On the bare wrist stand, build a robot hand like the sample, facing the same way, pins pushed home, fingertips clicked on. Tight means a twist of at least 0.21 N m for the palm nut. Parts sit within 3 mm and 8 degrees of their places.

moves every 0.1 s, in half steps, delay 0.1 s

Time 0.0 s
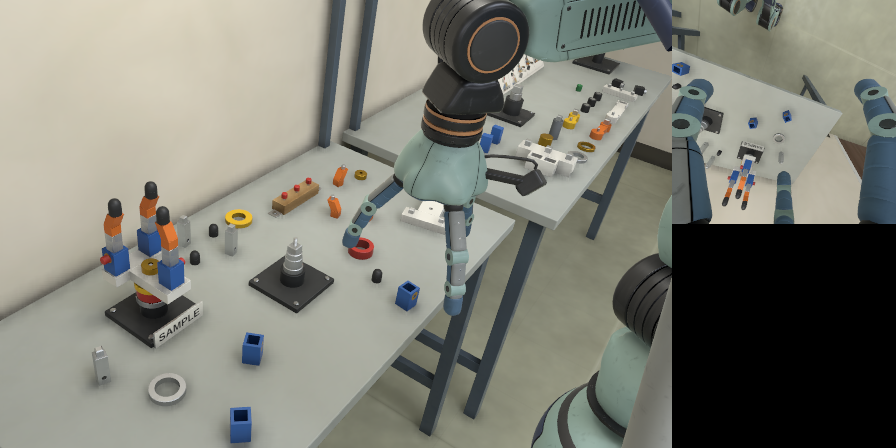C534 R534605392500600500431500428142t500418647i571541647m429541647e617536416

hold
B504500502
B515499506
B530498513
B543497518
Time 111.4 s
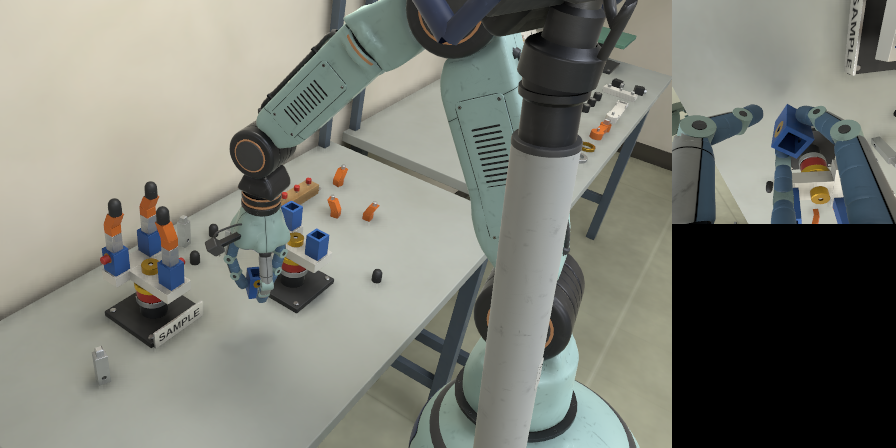C534 R484671450500600499470501595037t500468646i521511651m479511651e538545426

R494464593502588499500
R493464591502586499500
R495466586503574501500
R496472579503556501500
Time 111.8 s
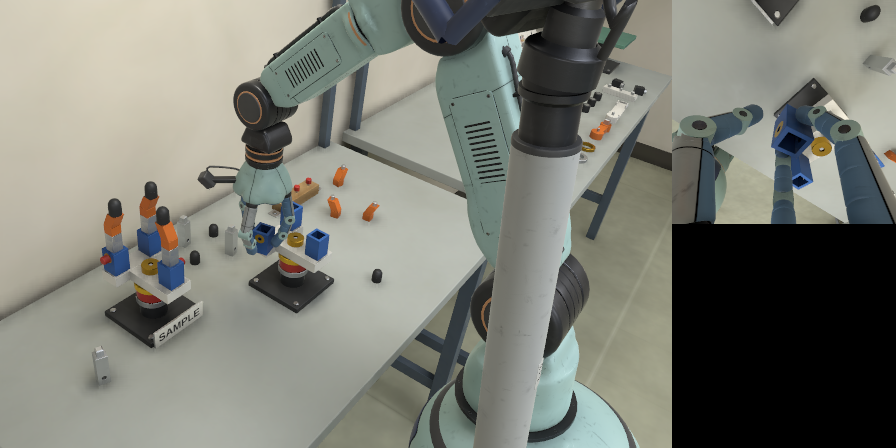C534 R482662473500600499542501591037t500468646i521511651m479511651e538546431

R498492562502532499500
R498514544502516499500
R499526523
R499526507
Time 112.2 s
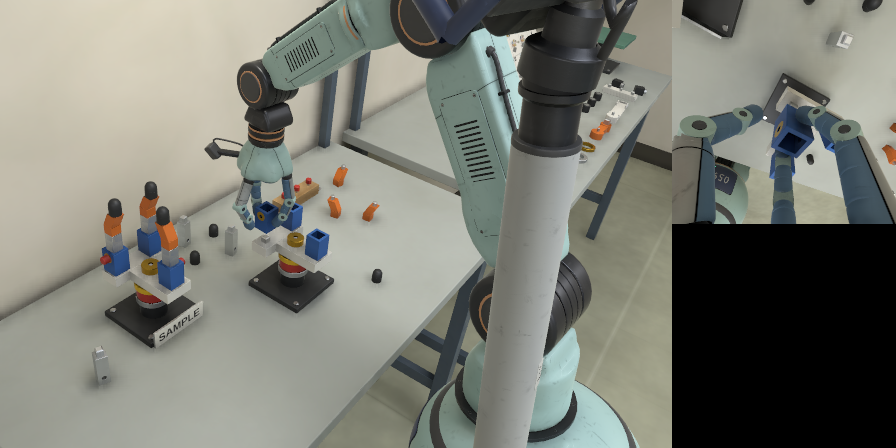C534 R482661484500600500561500580037t500468646i521511651m479511651e536550437

R500516500
hold
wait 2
R500502500497500499500
R502506499493500499500
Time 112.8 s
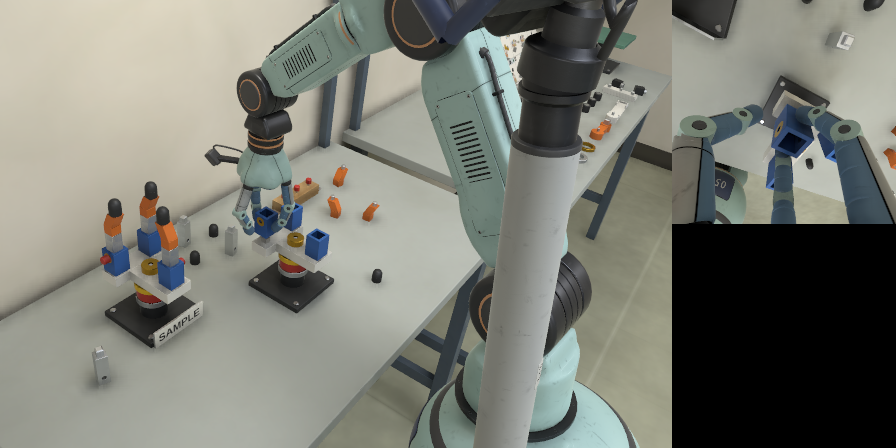C534 R482665485500600500561500579037t500468646i521511651m479511651e534551439

R503510501
R501510502
R500508500
R499508498
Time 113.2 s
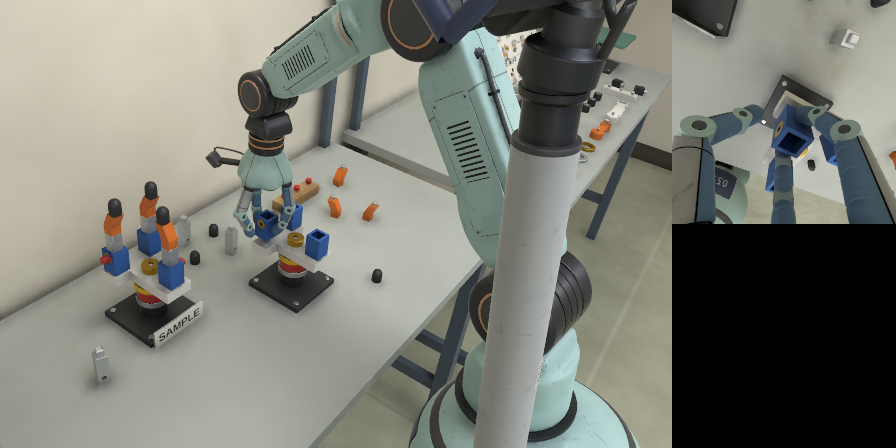C534 R482666486501600497561502579037t500468646i521511651m479511651e533552440

R499510498
R500512500
R500510500
R500508500
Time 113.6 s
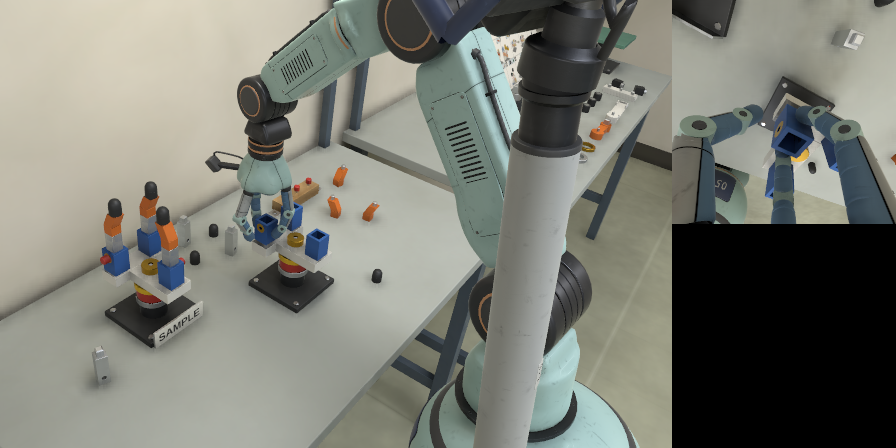C534 R482669485501600497561502579037t500468646i521511651m479511651e532553441

R500506500
R500504500
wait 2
Ri496499499m504499499
R500500500i499500500m500500501
Rt500498500i502501500m498501500
R500496500498500501500t500495500i504503499m496502499
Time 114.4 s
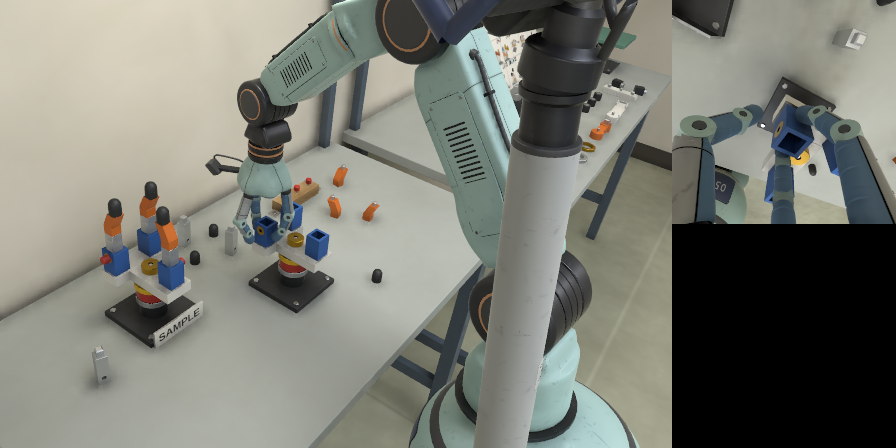C534 R482670485501600497561502579038t500468646i521510651m478511652e532553441

R500482500t500489500i512508497m489507496
R501464502t500493500i512508496m489508496
R497444504500498500500t500499500i507505497m493505497
R488432508500492500500t500506500i501502498m499502498
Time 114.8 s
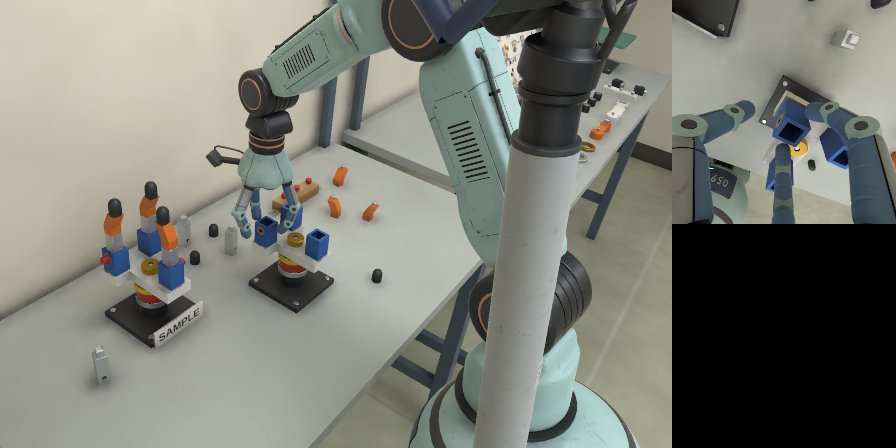C534 R482666486500600496561503579056t500459646i529516648m471516649e534552440

R465448523502464499500t500507500i498500499m502499499
R441480538502432499500i498499500
R433514544500416500500m502499500
R435534545500410500500
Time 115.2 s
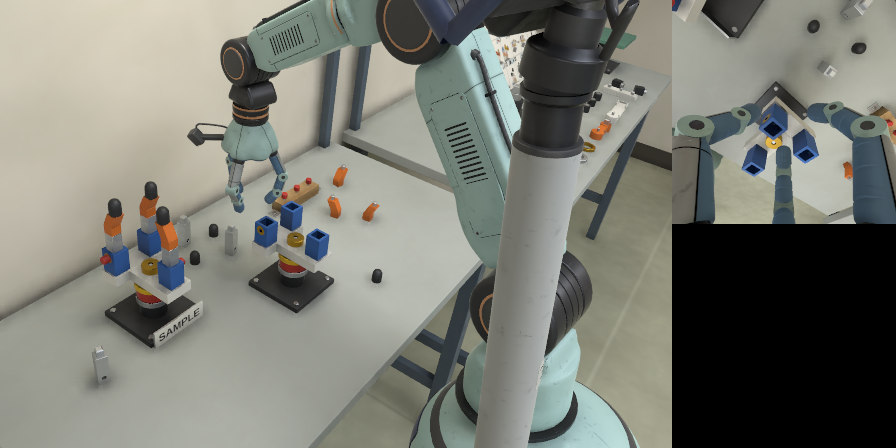C534 R473656491501600498529502596054t500466646i530517647m470517647e532553441

R440542540501410502500
R440544540502408504500
R440542540502408504500
R438542541501408502500
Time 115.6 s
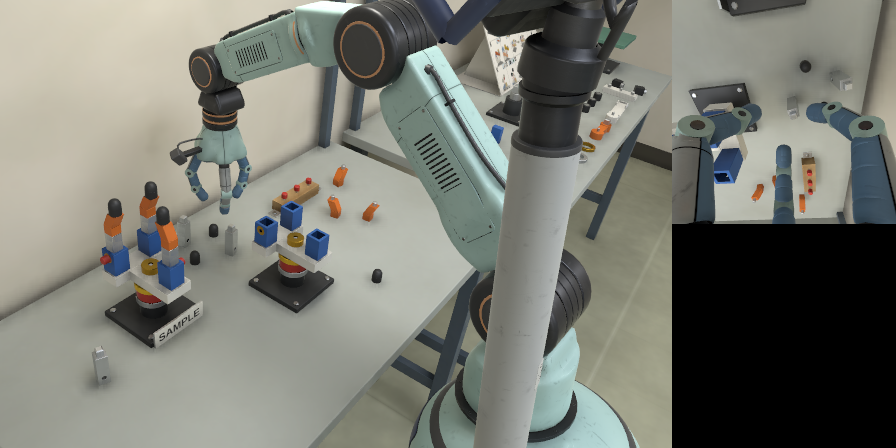C534 R459665500502600499462502592052t500466646i530517647m471517647e521566449

R440542540501412502500
R443542538500418504500
R451540532500442504500
R465538525501470502500
